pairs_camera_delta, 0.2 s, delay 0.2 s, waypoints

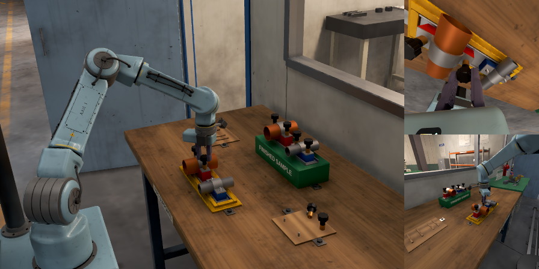R 18 74 1482, 6 92 40, 91 12 -40, 24. Base. Camera 774, -6 -91 -41

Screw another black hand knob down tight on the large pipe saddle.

position x=-8 y=+1 z=-7 rotation rx=+2.9 ry=+46.9 rz=+20.7 grip=-10 | base forward=+0 left=+0 turn_left=+0.0
